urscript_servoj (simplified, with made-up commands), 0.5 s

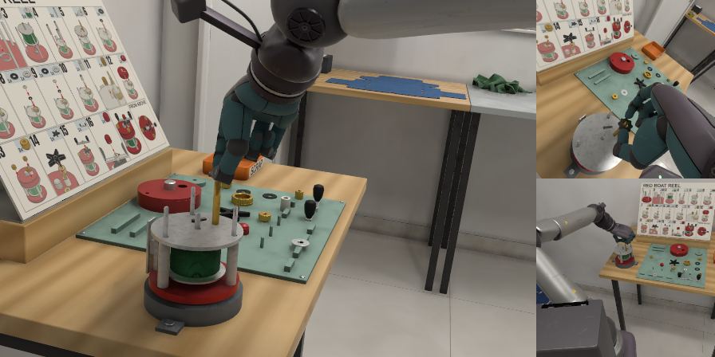R joints -53 41 -76 91 8 53 80, 576 -90 136, 26 0 -97, 2 -100 0, 9, tips 18 29 107, 18 63 108, 6 44 67, -10 41 60, -21 40 54. Torso joints 520. Base. Camera 588 554 339, -10 -95 -29, -99 8 8
servoj([-0.9186, 0.7125, -1.3280, 1.5959, 0.1347, 0.9263, 1.3916])
rq_move(231)
set_thumb([0.018, 0.029, 0.107])
set_index([0.018, 0.063, 0.108])
set_middle([0.006, 0.044, 0.067])
set_ring([-0.010, 0.041, 0.060])
set_little([-0.021, 0.040, 0.054])
set_torso([0.520])
set_base([0.000, 0.000, 0.0000])

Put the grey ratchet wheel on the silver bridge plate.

servoj([-0.9116, 0.7251, -1.3160, 1.6084, 0.1428, 0.9050, 1.3965])
rq_move(238)
set_thumb([0.018, 0.031, 0.106])
set_index([0.019, 0.060, 0.106])
set_little([-0.021, 0.040, 0.055])
set_base([0.000, 0.000, 0.0003])
